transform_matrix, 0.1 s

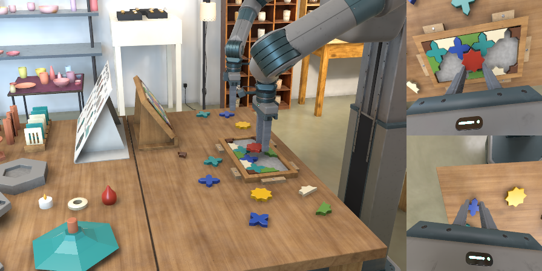R 331 -433 44, 0 0 -100, 20 98 0, 31. L 357 9 55, 0 0 -100, -1 -100 0, 49. Base. Camera 893 1299 683, -22 -89 -40, -97 24 1
right matrix: -0.979 0.203 0.002 0.331 0.203 0.979 0.004 -0.433 -0.001 0.004 -1.000 0.044; gripper: 0.031
left matrix: 1.000 -0.010 -0.002 0.357 -0.010 -1.000 -0.003 0.009 -0.002 0.003 -1.000 0.055; gripper: 0.049
base: 0.000 0.000 0.000

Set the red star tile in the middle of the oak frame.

right matrix: -0.977 0.211 0.001 0.331 0.211 0.977 -0.004 -0.432 -0.002 -0.003 -1.000 0.040
left matrix: 1.000 -0.010 -0.002 0.358 -0.010 -1.000 -0.003 0.009 -0.002 0.003 -1.000 0.052; gripper: 0.039
